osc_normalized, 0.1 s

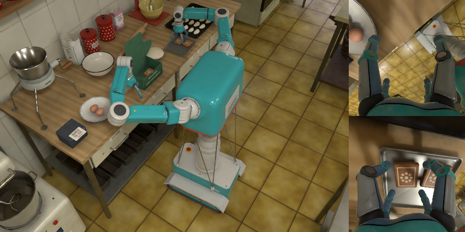R 482 -478 34, 0 0 -100, -76 65 0, 86, tips 0 -50 123, 50 0 123, 0 49 123, -49 0 123. L 398 239 168, 0 0 -100, 0 -100 0, 126, tips 0 73 123, 73 0 123, 0 -73 123, -73 0 123. Base. Camera -467 1211 1446, 33 -56 -76, -87 -49 -3

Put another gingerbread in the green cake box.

[-0.001, -0.003, -0.033, 0.000, 0.000, 0.000, 0.05, 0.000, 0.014, 0.000, -0.016, 0.000, 0.000, 0.000, -0.016, 0.000, 0.012, 0.000, 0.000, 0.000, 0.000, 0.000, 0.000, 0.000, 0.000, -1.00, 0.000, 0.000, 0.000, 0.000, 0.000, 0.000, 0.000, 0.000, 0.000, 0.000, 0.000, 0.000, 0.000, 0.000, 0.000]
